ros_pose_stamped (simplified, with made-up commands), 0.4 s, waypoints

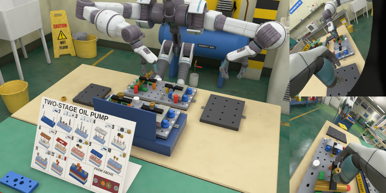R 710 53 115, 0 0 -100, 34 94 -1, 30, tips 18 25 154, 34 76 154, 8 75 154. L 716 500 198, -1 1 -100, -17 99 1, 40, tips 21 -28 153, 33 -88 155, 9 -88 155. Base. Camera 2013 507 877, -78 -29 -55, -35 94 -1
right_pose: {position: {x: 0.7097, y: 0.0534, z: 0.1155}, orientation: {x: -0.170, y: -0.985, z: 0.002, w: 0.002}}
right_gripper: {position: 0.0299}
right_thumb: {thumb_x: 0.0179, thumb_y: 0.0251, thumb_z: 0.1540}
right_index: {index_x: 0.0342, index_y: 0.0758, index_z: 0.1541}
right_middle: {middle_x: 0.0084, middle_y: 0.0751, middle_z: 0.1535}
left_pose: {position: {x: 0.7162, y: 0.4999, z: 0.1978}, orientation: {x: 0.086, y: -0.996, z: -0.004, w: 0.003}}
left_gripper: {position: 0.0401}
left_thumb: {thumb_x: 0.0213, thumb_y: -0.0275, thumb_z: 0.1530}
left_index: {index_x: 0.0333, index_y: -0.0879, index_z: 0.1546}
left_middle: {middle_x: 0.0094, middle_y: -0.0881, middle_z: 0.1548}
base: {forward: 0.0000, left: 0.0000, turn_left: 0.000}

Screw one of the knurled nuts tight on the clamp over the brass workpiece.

right_pose: {position: {x: 0.7106, y: 0.0857, z: 0.1135}, orientation: {x: -0.129, y: -0.992, z: -0.001, w: 0.000}}
right_gripper: {position: 0.0315}
right_thumb: {thumb_x: 0.0224, thumb_y: 0.0339, thumb_z: 0.1523}
right_index: {index_x: 0.0340, index_y: 0.0848, index_z: 0.1544}
right_middle: {middle_x: 0.0084, middle_y: 0.0858, middle_z: 0.1543}
left_pose: {position: {x: 0.7166, y: 0.5015, z: 0.1966}, orientation: {x: 0.086, y: -0.996, z: -0.006, w: 0.003}}
left_gripper: {position: 0.0402}
left_thumb: {thumb_x: 0.0215, thumb_y: -0.0272, thumb_z: 0.1531}
left_index: {index_x: 0.0333, index_y: -0.0878, index_z: 0.1546}
left_middle: {middle_x: 0.0094, middle_y: -0.0881, middle_z: 0.1549}
base: {forward: -0.0002, left: 0.0001, turn_left: 0.001}
